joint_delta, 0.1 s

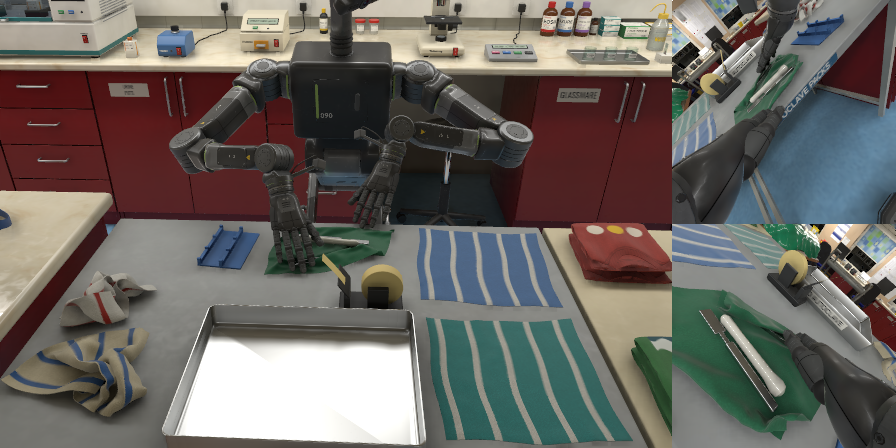R joints 76 32 -66 98 48 -71 44, 588 -72 790, -1 7 -100, 95 32 1, 30, tips 56 104 74, 27 144 97, 4 153 102, -18 145 97, -40 123 85. L joints 72 50 -74 141 40 -81 68, 391 99 788, -1 -7 -100, -94 34 -2, 30, tips 56 -104 74, 27 -144 97, 4 -154 101, -18 -144 98, -40 -123 85. Torso joints 170. Base. Camera 1700 85 1520, -86 -5 -51, -6 100 0

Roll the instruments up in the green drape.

R502497499493507495496498t499500500i500500499m500496505r500500500l500499501 L500500500503507495502497t500500500i501500500m500505506r500500500 B500500500
